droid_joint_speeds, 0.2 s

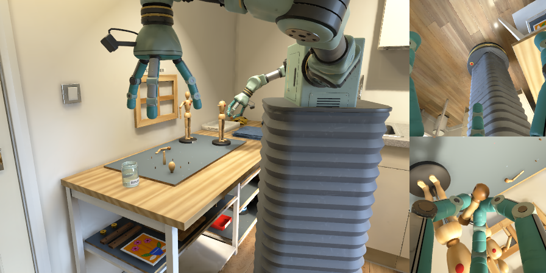R joints 74 113 -98 112 -89 36 143, 324 -571 217, 59 11 -80, 75 29 59, 9, tips 0 -19 146, 9 6 143, -5 6 144. L joints 121 67 -105 88 -126 131 -52, 454 473 406, 0 1 -100, 91 -42 -1, 142, tips 0 82 147, 71 -41 147, -71 -41 147. Torso joints 485. Base. Camera 310 989 475, 10 -96 -24, -99 -11 0

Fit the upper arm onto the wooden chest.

[0.46, 0.41, -0.50, 0.07, -0.13, -1.26, 0.92, 1.00, 0.000, 0.000, 0.000, 0.000, 0.000, 0.000, 0.000, 0.000, 0.000, -0.02, 0.00, 0.01, 0.00, 0.00, -0.02, 0.01, 0.00, 0.000, 0.000, 0.000, 0.000, 0.000, 0.000, 0.000, 0.000, 0.000, 0.006, 0.000, 0.000, 0.00]
